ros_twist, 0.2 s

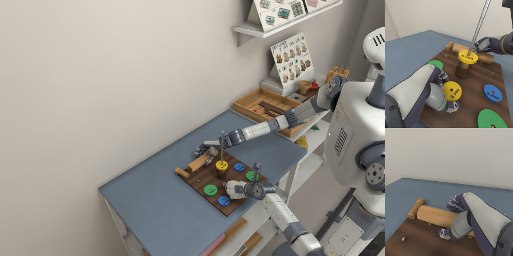R 637 -226 45, 44 47 -76, 78 -62 7, 58, tips 15 10 125, 21 84 126, 4 83 125, -12 84 122, -27 84 110. L 468 -85 25, 7 -66 -74, -99 -11 0, 40, tips 16 -8 124, 15 -83 125, 6 -44 74, -9 -40 66, -21 -39 60. Base. Camera 480 733 1009, 16 -77 -61, -99 -16 -5

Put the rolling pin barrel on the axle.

right_twist: {linear: {x: 0.003, y: 0.003, z: -0.016}, angular: {x: 0.00, y: 0.00, z: 0.00}}
right_gripper: {position: 0.040}
right_thumb: {thumb_x: 0.000, thumb_y: 0.016, thumb_z: 0.000}
right_index: {index_x: 0.000, index_y: -0.029, index_z: 0.000}
right_middle: {middle_x: 0.000, middle_y: -0.027, middle_z: 0.001}
right_ring: {ring_x: 0.000, ring_y: -0.027, ring_z: 0.000}
right_little: {little_x: 0.000, little_y: -0.014, little_z: -0.004}
left_twist: {linear: {x: -0.001, y: -0.001, z: -0.007}, angular: {x: 0.00, y: 0.00, z: 0.00}}
left_gripper: {position: 0.020}
left_thumb: {thumb_x: -0.002, thumb_y: -0.029, thumb_z: 0.002}
left_index: {index_x: 0.001, index_y: 0.025, index_z: 0.000}
left_middle: {middle_x: 0.000, middle_y: 0.000, middle_z: 0.000}
left_ring: {ring_x: 0.000, ring_y: 0.000, ring_z: 0.000}
left_little: {little_x: 0.000, little_y: 0.000, little_z: 0.000}
cmd_vel: {linear: {x: 0.000, y: 0.000}, angular: {z: 0.00}}
